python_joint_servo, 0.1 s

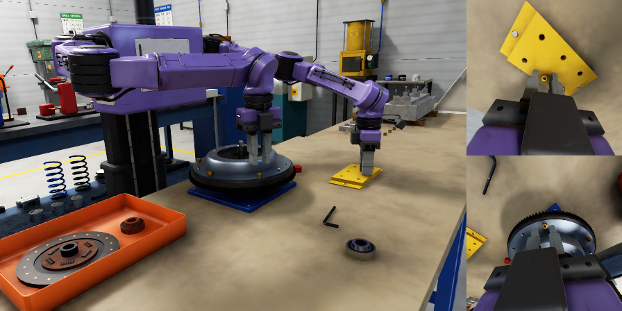R joints 82 23 92 88 -63 -107 127, 515 -45 125, 0 0 -100, -48 -88 0, 22. L joints 77 30 88 48 -66 -90 -103, 646 289 29, 0 0 -100, -52 85 0, 25. Torso joints 788. Base. Camera 997 -664 361, -65 71 -28, 75 66 -5
right.servo_j([1.438, 0.408, 1.598, 1.537, -1.097, -1.871, 2.224])
right.gripper.move(0.022)
left.servo_j([1.341, 0.517, 1.529, 0.831, -1.150, -1.575, -1.803])
left.gripper.move(0.025)
torso.move(0.788)
base.move(0.000, 0.000, 0.000)

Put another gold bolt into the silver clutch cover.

right.servo_j([1.437, 0.407, 1.598, 1.535, -1.097, -1.870, 2.222])
right.gripper.move(0.023)
left.servo_j([1.340, 0.514, 1.529, 0.825, -1.148, -1.574, -1.807])
left.gripper.move(0.004)
